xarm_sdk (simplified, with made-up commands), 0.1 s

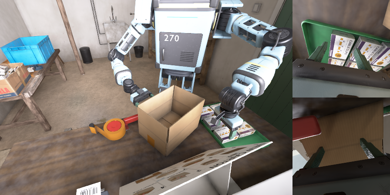R 461 -81 91, 48 85 -21, -87 49 1, 100. L 500 298 62, -13 17 -98, -82 -58 0, 75. Base. Camera 1029 84 586, -76 -26 -59, -31 95 -2
right.set_servo_cartesian([460.8, -80.5, 90.8, 178.3, 78.0, -120.9])
right.set_gripper_position(775)
left.set_servo_cartesian([499.8, 298.3, 61.6, 179.9, 12.4, -54.8])
left.set_gripper_position(576)
base.move(0.0, 0.0, 0.0)

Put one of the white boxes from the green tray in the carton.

right.set_servo_cartesian([461.0, -80.9, 91.1, 178.5, 78.0, -120.7])
left.set_servo_cartesian([496.2, 302.0, 35.6, 180.1, 11.7, -54.8])
base.move(0.0, -0.1, 0.0)
